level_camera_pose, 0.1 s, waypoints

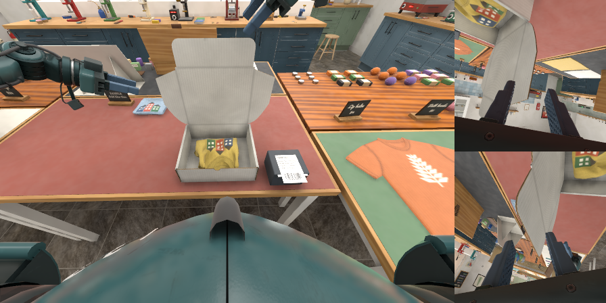R 54 70 493, -59 72 37, 0 46 -89, 43. L -302 229 475, 74 50 45, -51 -1 86, 43. Base. Head 0 49. Camera 502, 0 75 66, 100 0 0
R513517373441572537500546411043 L424557369574550545449499586043 B500500500 E500500

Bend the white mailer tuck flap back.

R513520375 L425557369 E502498
